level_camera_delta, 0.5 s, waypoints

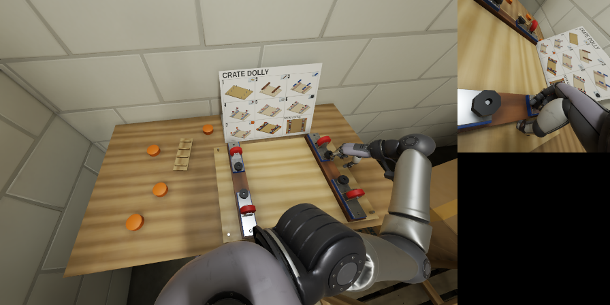R 424 523 293, 0 100 0, -80 0 60, 23, tips 13 13 104, 14 61 105, 5 37 62, -8 34 55. Base. Head -23 57. Camera 593, 0 84 54, 100 0 0

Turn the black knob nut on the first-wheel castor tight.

R484501531500500500503t500500500i500507500m500500500r500500500 B500500500
